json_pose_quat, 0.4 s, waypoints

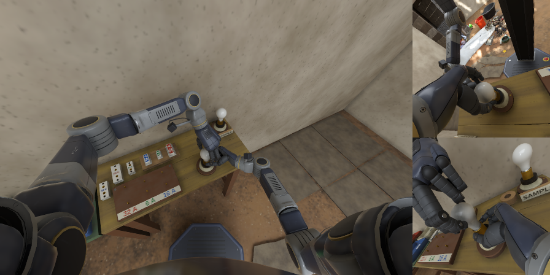R 436 -5 68, -24 92 -30, 97 25 0, 14, tips 18 27 124, 17 67 125, 6 45 63, -10 43 56, -22 41 50. L 433 -3 138, 0 1 -100, 74 67 0, 62, tips 15 -7 124, 24 -84 125, 6 -84 125, -10 -42 58, -22 -41 53. Base. Head 0 55. Camera 104 0 737, 57 0 -82, 0 -100 0
{"right": {"position": [0.436, -0.005, 0.068], "rotation": [0.467, -0.494, -0.639, -0.361], "gripper": 0.014, "thumb": [0.018, 0.027, 0.124], "index": [0.017, 0.067, 0.125], "middle": [0.006, 0.045, 0.063], "ring": [-0.010, 0.043, 0.056], "little": [-0.022, 0.041, 0.050]}, "left": {"position": [0.433, -0.003, 0.138], "rotation": [0.002, -0.408, -0.913, -0.003], "gripper": 0.062, "thumb": [0.015, -0.007, 0.124], "index": [0.024, -0.084, 0.125], "middle": [0.006, -0.084, 0.125], "ring": [-0.010, -0.042, 0.058], "little": [-0.022, -0.041, 0.053]}, "base": [0.000, 0.000, 0.000], "head": [0.000, 0.969]}

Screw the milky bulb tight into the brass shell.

{"right": {"position": [0.436, -0.006, 0.063], "rotation": [0.465, -0.497, -0.640, -0.357], "gripper": 0.000, "thumb": [0.017, 0.065, 0.107], "index": [0.022, 0.029, 0.106], "ring": [-0.010, 0.043, 0.055], "little": [-0.021, 0.041, 0.051]}, "left": {"position": [0.435, -0.002, 0.137], "rotation": [0.000, -0.034, -0.999, -0.003], "gripper": 0.061, "thumb": [0.015, -0.008, 0.124], "index": [0.024, -0.085, 0.125], "middle": [0.006, -0.085, 0.125], "ring": [-0.010, -0.040, 0.064], "little": [-0.022, -0.041, 0.057]}, "head": [0.002, 0.967]}
